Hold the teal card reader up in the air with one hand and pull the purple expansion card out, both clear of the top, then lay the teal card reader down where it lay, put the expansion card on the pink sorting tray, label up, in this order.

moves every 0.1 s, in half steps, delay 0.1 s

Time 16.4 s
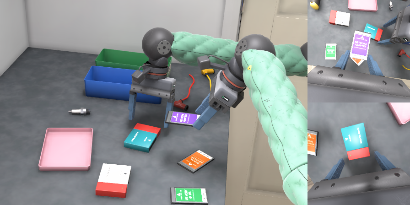C531 R505687534492597476406500534092e630654579 L533661500451587510519499598053e586634374

R500518494
hold
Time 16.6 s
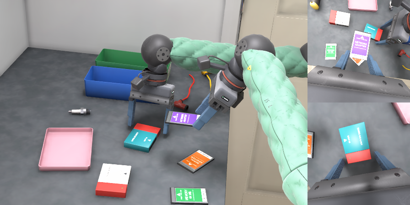C531 R504690533492597476406500533092e630654579 L533661500451587510519499598053e586634374

hold
R502496504500500502460
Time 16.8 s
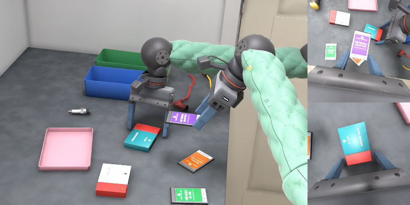C531 R504691532492597476406500533092e630654578 L533661500451587510519499598053e586634374

R502498502500500502460
R502498502500500500460
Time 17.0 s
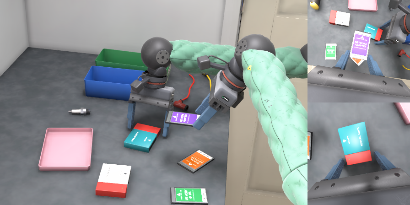C531 R504691532491597476406500533084e630654578 L533661500451587510519499598053e586634374

R502498500500500500490
R502498500500500500490
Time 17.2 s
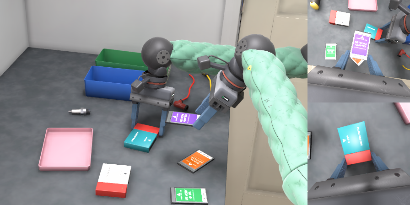C531 R504691533491597476406500533070e631654579 L533661500451587510519499598053e586634374

R502498500500500500490
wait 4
R502480502
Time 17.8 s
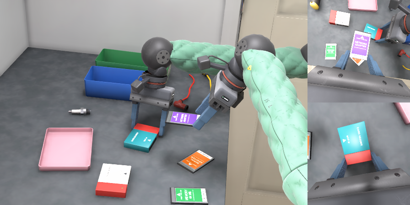C531 R504691532491597476406500534070e631654578 L533661500451587510519499598053e586634374

R502462500500496500500
R497448488500486500500
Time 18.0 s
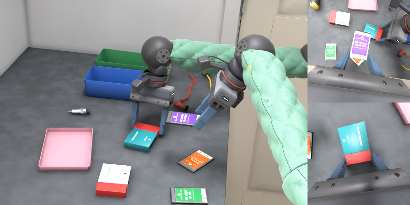C531 R504689532491597476406500533070e630654578 L533661500451587510519499598053e586634374

R492450473498474500500
R487464459498460500500
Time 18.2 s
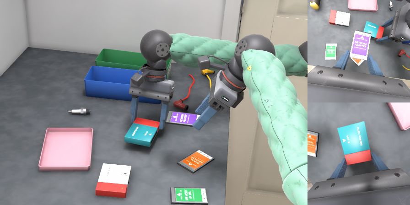C531 R504685531493597475404500527070e629653579 L533661500451587510519499598053e586634374

R484490453500452500500
R487518459500458500500
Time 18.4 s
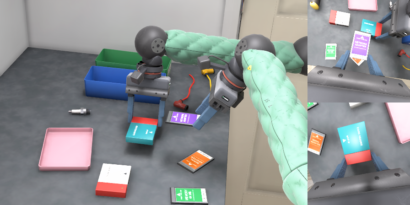C531 R502682526497597474401500512070e624650578 L533661500451587510519499598053e586634374

R489534469500468500500e463476487
R497538486498484500500e479486492
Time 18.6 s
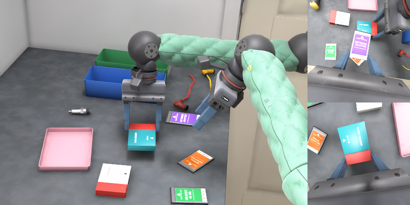C531 R500685522501597474400500498070e619648577 L533661500451587510519499598053e586634374

R502530496
R504520502
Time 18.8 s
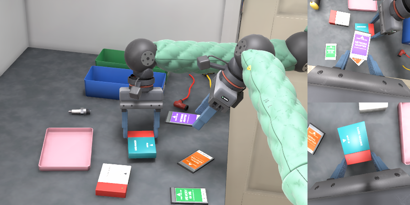C531 R499689521502597474400500493070e618647577 L533661500451587510519499598053e586634374

R502510500500500502500
hold
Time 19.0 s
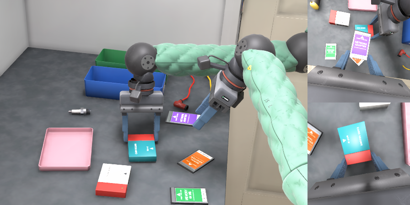C531 R500691521502596474400500493070e618647576 L533661500451587510519499598053e586634374

hold
R502498502
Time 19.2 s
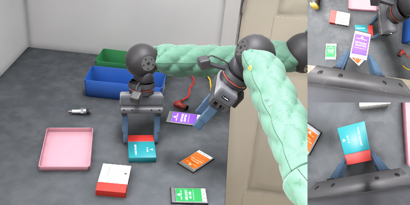C531 R499691520501597474400500493070e619647576 L533661500451587510519499598053e586634374

hold
R502498502500500500522
hold
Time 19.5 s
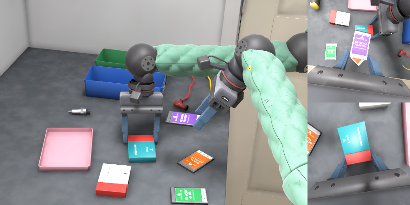C531 R499691520501597474400500493070e618647576 L533661500451587510519499598053e586634374

hold
hold
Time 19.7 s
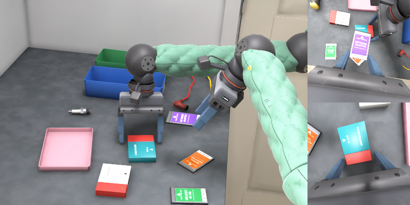C531 R499692521501597474400500493092e618647576 L533661500451587510519499598053e586634374

R502494502 L498496500500502500500
R504474502 L480498502500510500500
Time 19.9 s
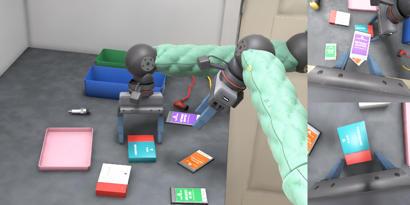C531 R499692521501597474400500493092e618647576 L533661500451587510519499598053e586634374

R502452506500500500518 L456500502500522500500
R503426516 L428504502498534500500
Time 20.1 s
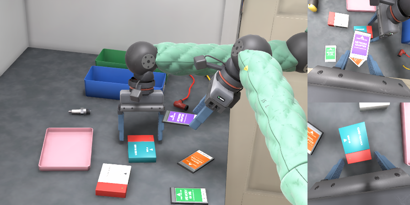C531 R500689521501597474400500493102e618647576 L530661500452587512524499597053e585633373

R506410526 L406504501498544500500
R511404535e484482529 L394504502500550498500e449442484
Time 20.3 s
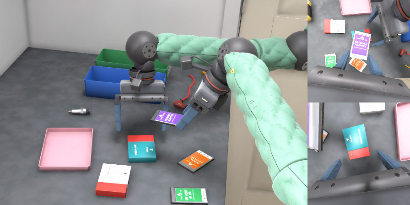C531 R500681523501597474400500493110e618646578 L522662500454587518536500593053e582629371

R513410541e485480533 L390504503500552498500e447440490
R513428541 L388504503500554500500e446444500
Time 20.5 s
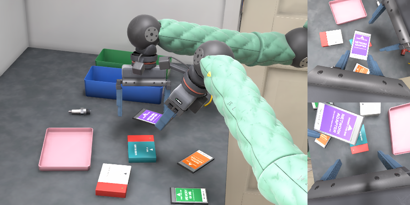C531 R501672526501597474400499493110e617645581 L511663501458587525552500585053e578624369

R510448529 L388504501498554500500
R507474515 L390504499498552500500
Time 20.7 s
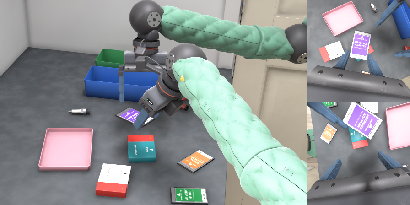C531 R502665530501597474400499493110e617644585 L499664501464588533568500573053e572618369

R504488506 L392502499500552498500
L390502499500554500500
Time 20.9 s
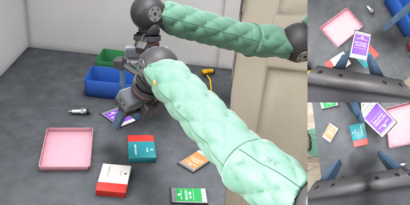C531 R502663531501597474400500493110e617643586 L487665501471588538580501560053e567613370

L392504499498554500500
L394508500498552500500
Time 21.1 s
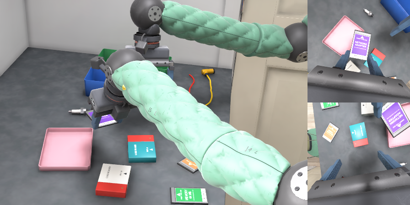C531 R502663531502597474400500493110e617643586 L476665501480588543590500543053e562609373

L398510500498550500500
L410530499498544500500
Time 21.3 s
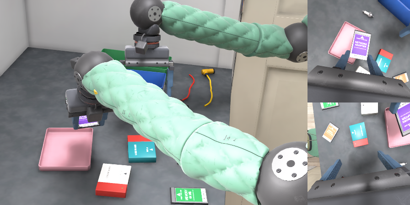C531 R502663531502597474400500493110e617643586 L464667501488588545597500526053e556606380

L436550499498532500500
L466556499498518502500
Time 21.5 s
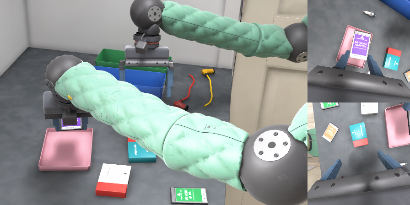C531 R502663531502597474400500493110e617643586 L455671501496589546599499511053e552605388

L490546499
L504530498
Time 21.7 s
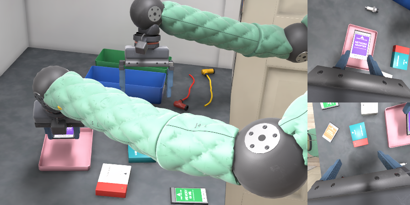C531 R502663531502597474400500493110e617643586 L452677501498589546600500506053e550606394

L506514500500500500500
L504504502
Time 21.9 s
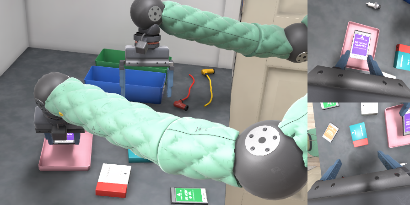C531 R502663531502597474400500493110e617643586 L452680500497589546600500506053e551608395

L502500504
hold
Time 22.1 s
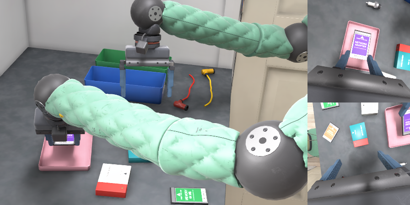C531 R502663531502597474400500493110e617643586 L452680501498589546600500506053e551608395

hold
L504516502
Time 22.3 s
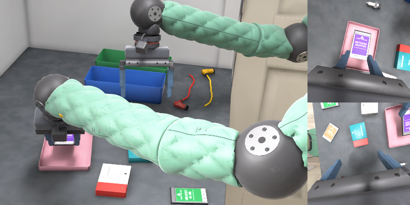C531 R502663531502597474400500493110e617643586 L452680501498589546600500506053e551608396

L504534502500498500500
L506542502
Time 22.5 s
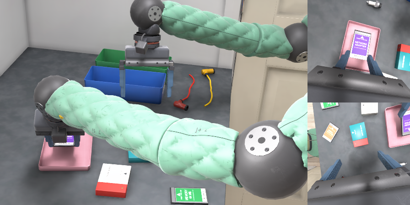C531 R502663531502597474400500493110e617643586 L452683501498589546600499506053e551609396

L504532500500498502500
L504522502
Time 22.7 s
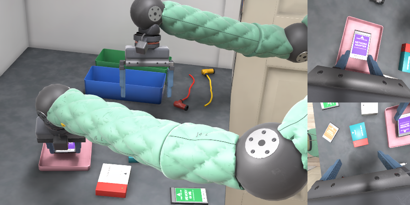C531 R502663531502597474400500493110e617643586 L453687501498589546600499507053e552611398

L502512502e492502527
hold
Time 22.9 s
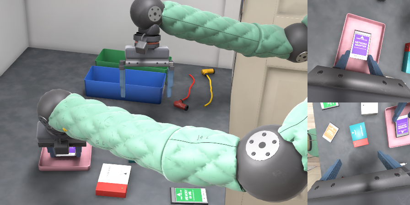C531 R502663531502597474400500493110e617643586 L453690501497589546600500507053e552612398

hold
hold
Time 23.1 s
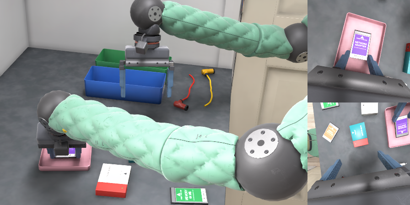C531 R502663531502597474400500493110e617643586 L453690501497589546600500507053e552611398

L504496500500500500517
hold
hold
